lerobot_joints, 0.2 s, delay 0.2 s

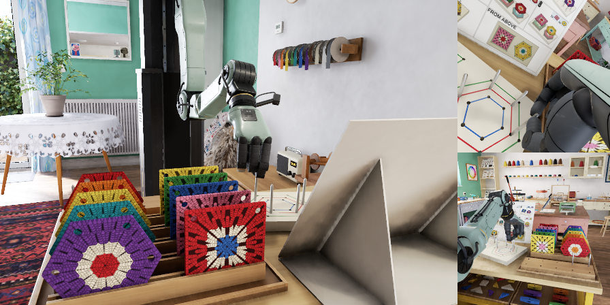R joints 3 -1 114 -10 -77 16, 561 -42 96, 0 0 -100, 94 -34 0, 0, tips 22 44 128, 25 66 131, 8 52 85, -13 49 76. Torso joints 701. Camera 1163 -453 304, -85 48 -20, 49 87 2
{"j1.pos": 3.0, "j2.pos": -1.0, "j3.pos": 113.9, "j4.pos": -10.1, "j5.pos": -77.4, "j6.pos": 15.8, "grip.pos": 0, "thumb_x.pos": 22.2, "thumb_y.pos": 44.1, "thumb_z.pos": 128.5, "index_x.pos": 24.7, "index_y.pos": 66.1, "index_z.pos": 130.9, "middle_x.pos": 8.4, "middle_y.pos": 52.3, "middle_z.pos": 84.9, "ring_x.pos": -13.3, "ring_y.pos": 48.5, "ring_z.pos": 75.9, "t1.pos": 700.8}

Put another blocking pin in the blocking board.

{"j1.pos": 3.5, "j2.pos": -1.0, "j3.pos": 112.2, "j4.pos": -9.9, "j5.pos": -75.5, "j6.pos": 15.7, "grip.pos": 0, "thumb_x.pos": 22.4, "thumb_y.pos": 45.9, "thumb_z.pos": 128.5, "index_x.pos": 24.7, "index_y.pos": 64.8, "index_z.pos": 130.3, "middle_x.pos": 8.4, "middle_y.pos": 52.3, "middle_z.pos": 84.8, "ring_x.pos": -13.3, "ring_y.pos": 48.5, "ring_z.pos": 75.8, "t1.pos": 700.8}
